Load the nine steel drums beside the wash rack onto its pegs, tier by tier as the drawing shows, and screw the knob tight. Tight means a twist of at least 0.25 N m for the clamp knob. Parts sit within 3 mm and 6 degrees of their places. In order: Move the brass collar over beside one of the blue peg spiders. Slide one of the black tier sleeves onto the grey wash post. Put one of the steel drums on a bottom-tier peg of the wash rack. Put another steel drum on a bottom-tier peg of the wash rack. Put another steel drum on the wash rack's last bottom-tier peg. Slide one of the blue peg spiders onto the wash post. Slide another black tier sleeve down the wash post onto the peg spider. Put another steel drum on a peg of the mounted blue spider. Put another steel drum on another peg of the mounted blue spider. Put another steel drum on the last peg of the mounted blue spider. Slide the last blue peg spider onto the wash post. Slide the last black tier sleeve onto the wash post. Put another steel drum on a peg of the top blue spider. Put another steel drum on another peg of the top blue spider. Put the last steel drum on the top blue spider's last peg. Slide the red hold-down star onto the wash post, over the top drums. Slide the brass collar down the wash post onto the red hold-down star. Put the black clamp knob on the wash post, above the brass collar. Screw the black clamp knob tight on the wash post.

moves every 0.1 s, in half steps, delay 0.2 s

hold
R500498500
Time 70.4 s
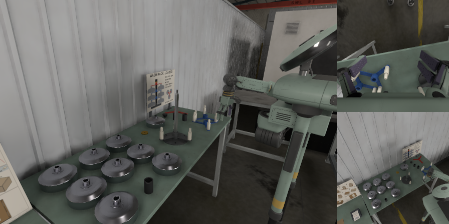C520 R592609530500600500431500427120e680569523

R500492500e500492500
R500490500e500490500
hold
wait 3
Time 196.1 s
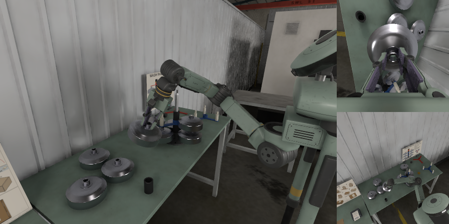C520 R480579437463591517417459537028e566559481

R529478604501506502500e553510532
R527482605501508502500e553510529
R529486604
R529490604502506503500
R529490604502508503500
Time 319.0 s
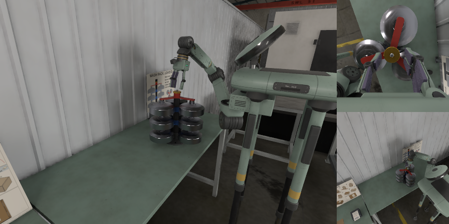C520 R513555522481597483431500572058e583549575

R478498614503502508500
R476504622503502505500
R475514628504502502500
R477526627506500501500
R478544618506500498500e516516509
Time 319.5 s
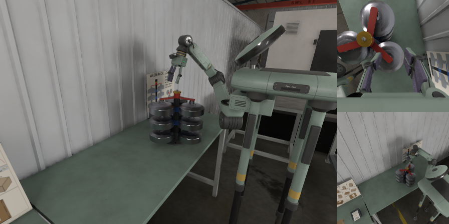C520 R508552548473594481432495574058e586557580

R481560614504500495500e520514508
R484574605501500494500e512528514
R482588599499500496500e510532515
R483598589499500496500e512530514
R485602582499498496500
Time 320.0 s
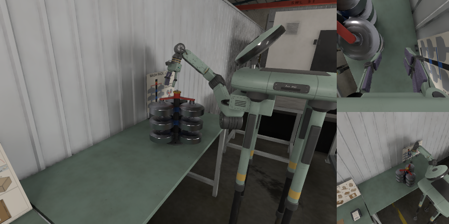C520 R502567578476595482432496573058e588563583

R488602576498498497500e504542517
R487606577e508534512
R488604576498500501500e503538512
R487604577497500502500e493552514
R486600572496500505500e488554515
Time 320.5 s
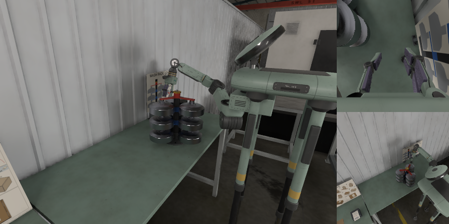C520 R499594600479596480431500572058e589573587

R487596567498502504500
R492580549499502503500
R494564531499500503500
R496548515
R499534506
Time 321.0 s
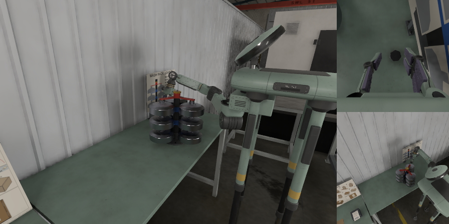C520 R496618616477594476431501572058e587586590

R500520500
R500506500
hold
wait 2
R500508500
R500516500
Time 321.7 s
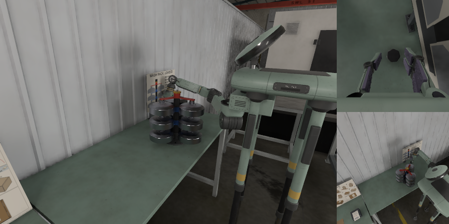C520 R495625617476594476431501572058e587590591

R500528500
R498536501
R498540501
R498540501501500502500
R500532500
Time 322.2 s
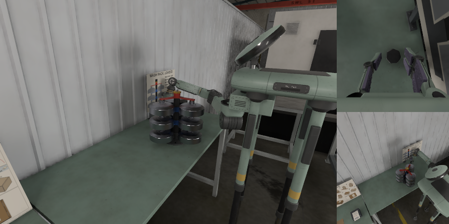C520 R495630617476594476431501572058e588593591

R500522500
R500510500
R500502500500500500473
R500500500
hold
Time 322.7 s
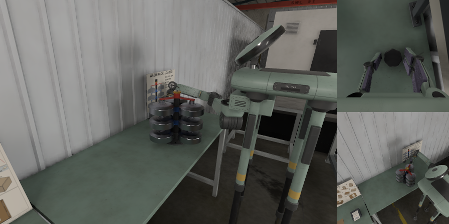C520 R495637618475594477431500572058e589597592

hold
hold
hold
hold
hold
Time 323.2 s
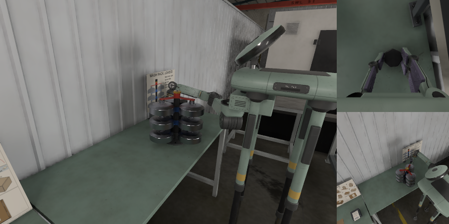C520 R495637618475594477431500572042e589597592

R500498500
R499484498
R499464496
R498436482500496500500
R496412466500490500500
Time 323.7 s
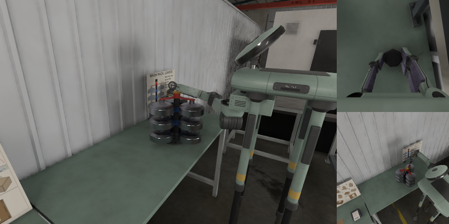C520 R495636617475594477431500572041e589597592

R492396442500486500500
R491390426499482503500
R490394420501480504500
R488394419499480506500
R489392416498480508500
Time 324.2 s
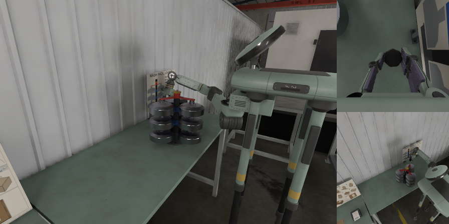C520 R494613606477594475424499566041e587585590

R489390416498480511500
R489390416498482511500
R488392419498482511500
R488394419500482510500
R490390417498480511500
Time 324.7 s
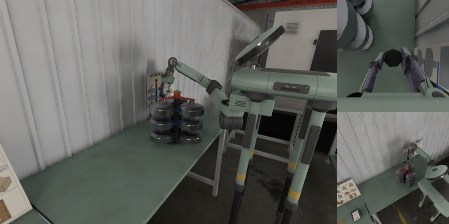C520 R491584584474592471415492551041e584573587

R495396414498480511500
R502400407500478510500
R518418398500472510500
R536440396499466506500
R562476398498462501500
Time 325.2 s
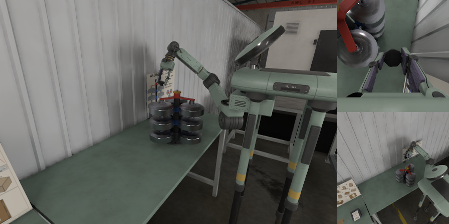C520 R489556561471589465408483535041e576560580

R577510407499460496500e519512511
R576526422500464493500
R565528432502470489500
R544520437504478485500
R529512439506486484500
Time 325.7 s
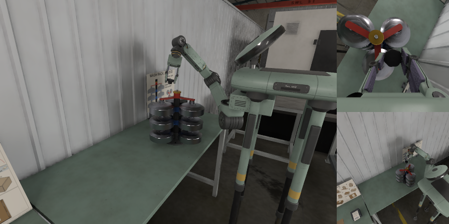C520 R505551536483589458402482503041e578559580

R517506450511490481500
R510506462514492481500
R504502481508496487500
R501500494504498495500
hold
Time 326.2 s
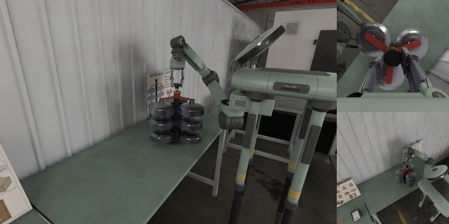C520 R513554521502594465401498489041e573554576

hold
hold
R501506502498500501500
R499512503
R498512501
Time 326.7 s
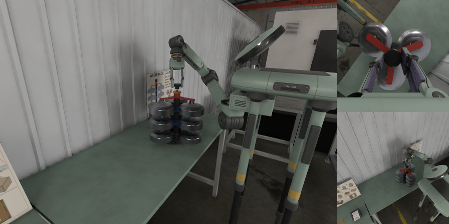C520 R513554521504594467401500488041e572553575

R500510500500504500500
R500506500500518500500
R500504500500538500500e545484499
R500504500500562500500e564482498
R502504499500580500500e560492503
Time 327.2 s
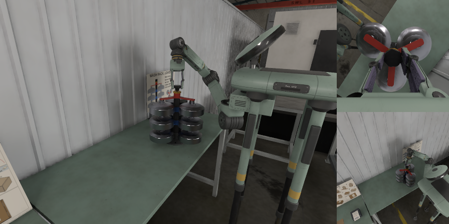C520 R513557521502594466400500494041e574555577

R502504499500590500500e549500505
R502504499499592498500e538502503
R502504499499592498500e531498499
R501504497500592500500e523492494
R501504497499592498500e517482489
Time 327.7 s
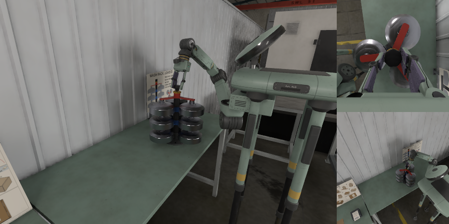C520 R513557521479594473420500560041e588552577

R501504497499592498500e510476483
R501504497499592498500e501472480
R501504497499590498500e479478483
R501504497499572498500e463490491
R501504497499554498500e457498497
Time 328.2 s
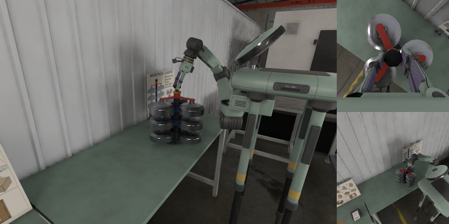C520 R513557520465594500499500600041e592547573

R501504497499528498500
R502504499499510498500
hold
hold
R500500500500500500500
